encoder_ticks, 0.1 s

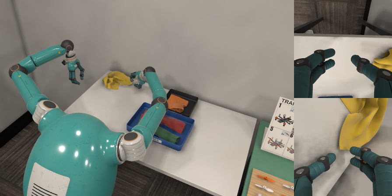R joints 115 29 -65 45 97 -52 -25, 750 82 34, 34 60 -72, 37 62 69, 26, tips 0 -22 145, 12 21 147, -12 21 146. L joints 97 95 -45 103 -71 95 35, 498 336 121, 6 -18 -98, 100 -3 6, 30, tips 0 24 146, 12 -23 147, -12 -23 147. Torso joints 319. Base. Camera -632 -590 1163, 71 29 -64, 42 -91 5
3351,2373,1311,2556,3155,1452,1761,26,0,-22,145,12,21,147,-12,21,146,3157,3129,1532,3216,1243,3134,2450,30,0,24,146,12,-23,147,-12,-23,147,319,0,0,2048

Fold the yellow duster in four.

3349,2371,1311,2553,3154,1453,1759,26,0,-23,145,12,21,147,-12,22,146,3157,3129,1532,3216,1243,3134,2450,30,0,24,146,12,-23,147,-12,-23,147,319,0,0,2048
